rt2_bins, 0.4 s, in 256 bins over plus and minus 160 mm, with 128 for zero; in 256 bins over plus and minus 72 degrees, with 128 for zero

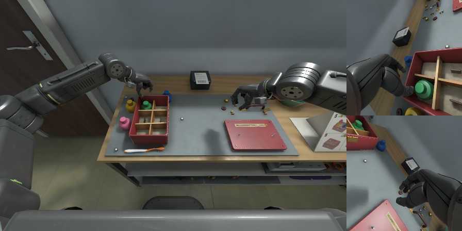R 468 -260 945, 0 0 -100, 94 34 0, 19, tips 12 24 105, 20 55 106, 6 55 106, -9 34 55, -18 33 50. L 582 131 904, -1 -1 -100, -73 69 1, 26, tips 12 -13 104, 12 -66 105, 5 -36 62, -8 -34 55, -18 -33 50. Base. Head 0 52. Camera 128 0 1310, 61 0 -79, 0 -100 0

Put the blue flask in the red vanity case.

0 128 128 128 128 128 128 194 128 128 128 128 128 128 128 128 128 128 128 128 128 128 128 172 79 123 129 128 144 162 128 128 128 128 128 128 128 128 128 128 128 128 128 128 128 128 128 128 128 128
